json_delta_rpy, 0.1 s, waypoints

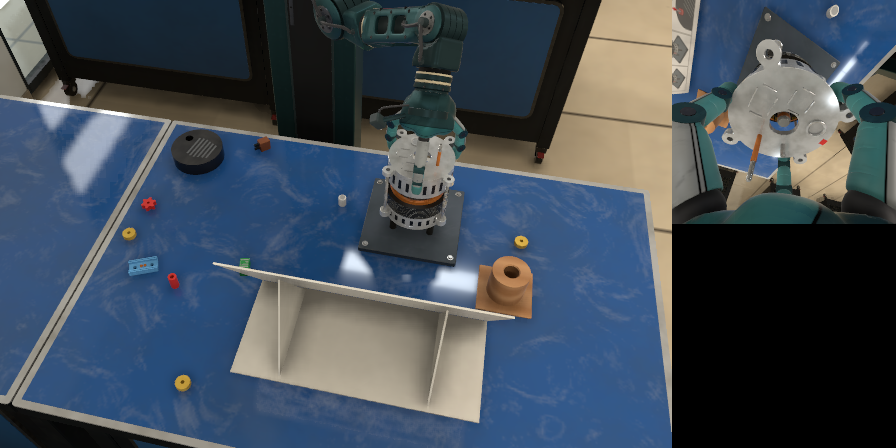R 408 342 177, 0 0 -100, -100 -2 0, 113, tips 0 -65 153, 57 33 153, -56 32 153. Base. Camera 1214 387 981, -61 -16 -78, -24 97 -1

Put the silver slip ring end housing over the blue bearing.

{"arm": {"position": {"x": -0.6, "y": -0.6, "z": -3.5}, "rotation": {"roll": 0.1, "pitch": 0.0, "yaw": 0.0}, "grip": 0.67, "thumb": {"thumb_x": 0.0, "thumb_y": 29.0, "thumb_z": -1.0}, "index": {"index_x": -33.0, "index_y": -28.5, "index_z": -6.0}, "middle": {"middle_x": 30.0, "middle_y": -24.0, "middle_z": -4.0}}}
